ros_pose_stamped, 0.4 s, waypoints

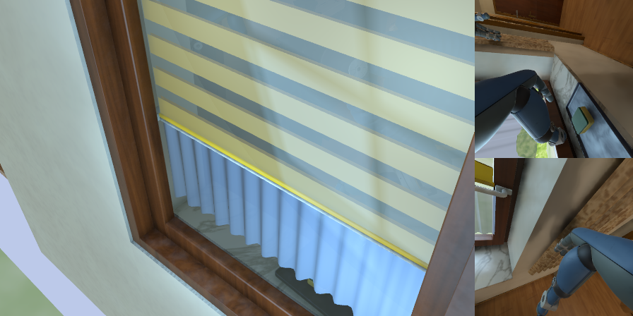R 735 -30 1349, 0 0 -100, 100 0 0, 154, tips 26 -17 196, 37 167 199, 7 168 200, -22 168 194. L 426 472 1050, 54 54 -65, -71 71 -1, 64, tips 26 -13 198, 26 -136 200, 11 -70 119, -18 -65 106. Camera 719 1391 2129, -1 -76 -65, -100 5 -4
right_pose: {position: {x: 0.7349, y: -0.0305, z: 1.3491}, orientation: {x: -0.707, y: -0.707, z: 0.001, w: 0.000}}
right_gripper: {position: 0.1536}
right_thumb: {thumb_x: 0.0263, thumb_y: -0.0173, thumb_z: 0.1964}
right_index: {index_x: 0.0371, index_y: 0.1670, index_z: 0.1985}
right_middle: {middle_x: 0.0070, middle_y: 0.1678, middle_z: 0.1996}
right_ring: {ring_x: -0.0221, ring_y: 0.1684, ring_z: 0.1937}
left_pose: {position: {x: 0.4264, y: 0.4724, z: 1.0500}, orientation: {x: -0.347, y: 0.838, z: 0.158, w: 0.390}}
left_gripper: {position: 0.0638}
left_thumb: {thumb_x: 0.0264, thumb_y: -0.0130, thumb_z: 0.1983}
left_index: {index_x: 0.0263, index_y: -0.1359, index_z: 0.1995}
left_middle: {middle_x: 0.0106, middle_y: -0.0696, middle_z: 0.1193}
left_ring: {ring_x: -0.0184, ring_y: -0.0650, ring_z: 0.1062}

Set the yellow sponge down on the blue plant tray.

finished: true
